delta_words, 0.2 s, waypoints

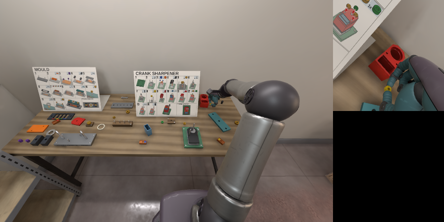R 302 564 625, 1 100 -5, -13 5 99, 2, tips 18 34 106, 18 57 108, 6 44 65, -10 43 57, -22 41 52. Base. Head 0 45. Camera 1417, 0 71 71, 100 0 0

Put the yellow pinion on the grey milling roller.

R left 42 up 16 near 56 tipnear 3 ccw 5 close 2t500503498i501497499m500500501r500500500l500500500
